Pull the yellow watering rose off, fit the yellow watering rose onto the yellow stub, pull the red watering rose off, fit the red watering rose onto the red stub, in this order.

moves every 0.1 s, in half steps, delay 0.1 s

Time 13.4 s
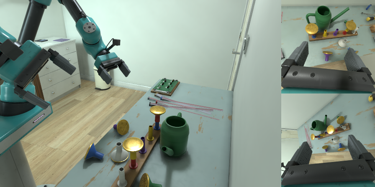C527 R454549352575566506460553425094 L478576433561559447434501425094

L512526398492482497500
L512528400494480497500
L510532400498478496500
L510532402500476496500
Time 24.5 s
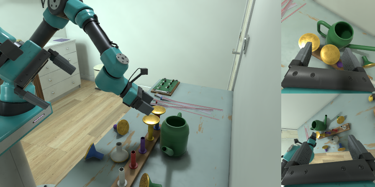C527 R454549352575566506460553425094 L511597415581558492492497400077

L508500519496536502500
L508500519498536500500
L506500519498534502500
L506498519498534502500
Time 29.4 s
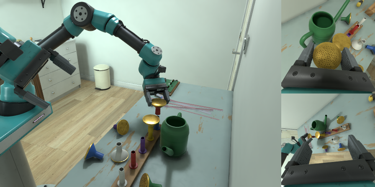C527 R454549352575566506460553425094 L520599425520554419403500476068

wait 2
L498498500
L498482496
L495466489
L486458469
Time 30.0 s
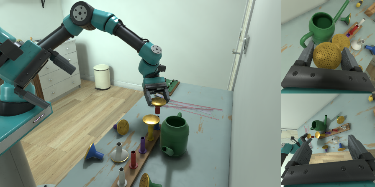C527 R454549352575566506460553425094 L519598425520554419403500476068

L478458450
L467472429
L461492416
L461498410
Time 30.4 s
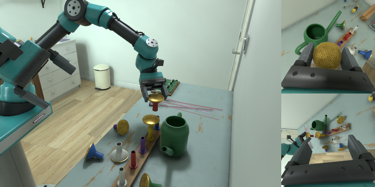C527 R454549352575566506460553425094 L515590415520554419403500476068

L459500410
L459500412498500500500
L459500410
L461500414
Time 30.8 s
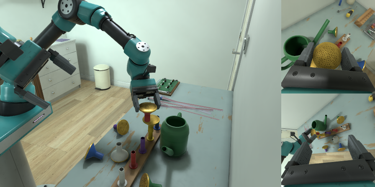C527 R454549352575566506460553425094 L506590395520554418403500476068

L461502416
L467516428
L473530441
L481538460
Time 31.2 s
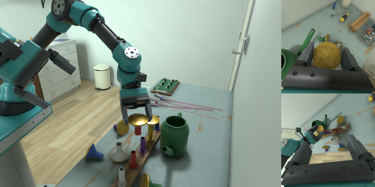C527 R454549352575566506460553425094 L498591377520554418403500476068

L489542477
L494540487
L495532491
L498516496
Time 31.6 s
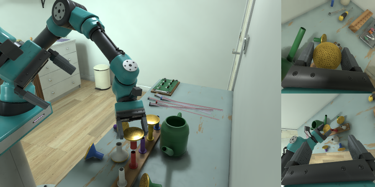C527 R454549352575566506460553425094 L495600371520554418403500476068

hold
hold
hold
L500502500
L500506500500502500500
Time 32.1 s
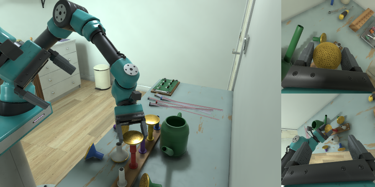C527 R454549352575566506460553425094 L494602370520554418403500476068

L500510500
L500510500
L500510500
L500510502
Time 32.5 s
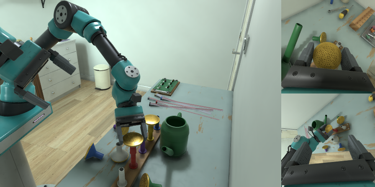C527 R454549352575566506460553425094 L494604370520554418403500477068

L500508500
hold
L500500500
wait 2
L500510500
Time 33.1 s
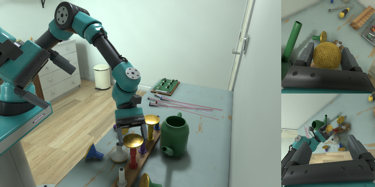C527 R454549352575566506460553425094 L494605370520554418403500477068

L500518500
L500524500
L500526500
L500526498
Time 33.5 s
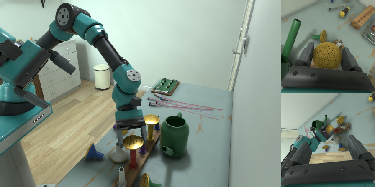C527 R454549352575566506460553425094 L494608370520554418403500477068

L500530498
L500526500
L500520500
L500514500
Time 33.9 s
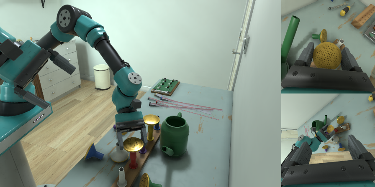C527 R454549352575566506460553425094 L494610370520553418403500477068

L500506500
L500502500
L500498500
hold
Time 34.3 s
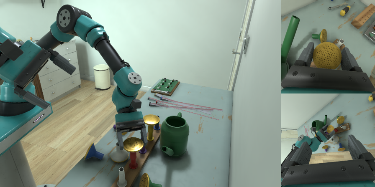C527 R454549352575566506460553425094 L494610370520553418403500477068

L500496500
hold
hold
L500500500
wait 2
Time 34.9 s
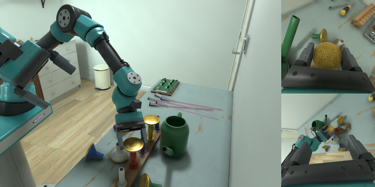C527 R454549352575566506460553425094 L494610370520554418403500477068

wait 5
L500500500500500500510
L500500500500500500509
hold
hold
L500496502
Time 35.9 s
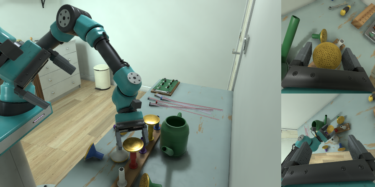C527 R454549352575566506460553425094 L494610370520554418403500477077

L499480506
L498462512
L494446519
L493438527500500500517
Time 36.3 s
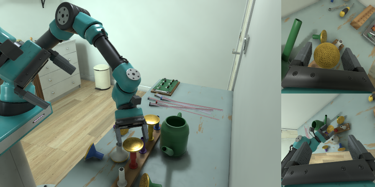C527 R454549352575566506460553425094 L494605372520554418403500477077

L489436542
L489438554
L487448556
L486458552
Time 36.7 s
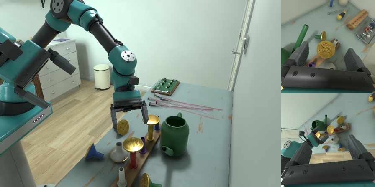C527 R454549352575566506460553425094 L492590382520554418403500477094

L491470539
L495482527
L498492512
hold
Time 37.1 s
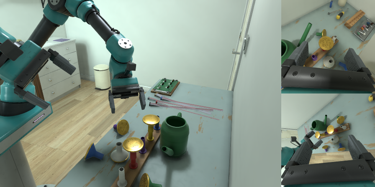C527 R454549352575566506460553425094 L490585390520554418403500477094

hold
L500500500
hold
hold
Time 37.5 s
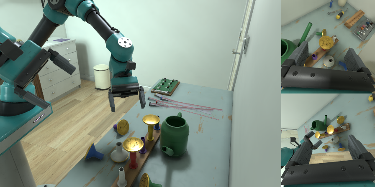C527 R454549352575566506460553425094 L490584390520554418403500477094

hold
hold
hold
hold
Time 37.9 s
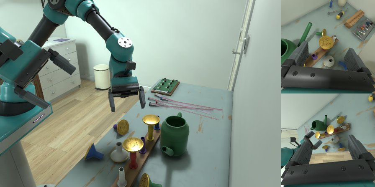C527 R454549352575566506460553425094 L490584390520554418403500477094

done
